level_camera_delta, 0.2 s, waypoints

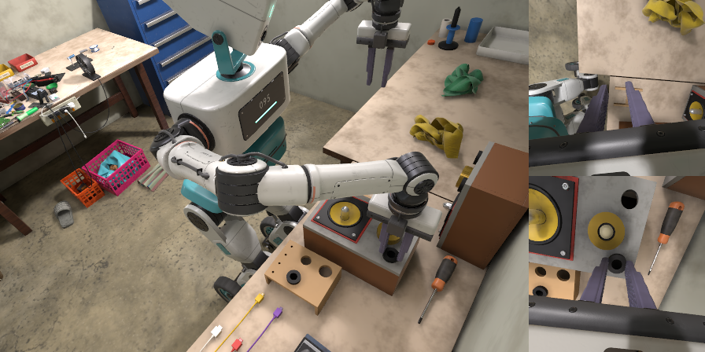R 209 707 407, 0 100 0, 83 0 -56, 30. L 267 556 888, 0 100 0, 89 0 -45, 31. Base. Camera 853, -9 72 69, 99 12 0

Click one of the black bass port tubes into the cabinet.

R500500500500500500488 L500500500500500500500 B500500500
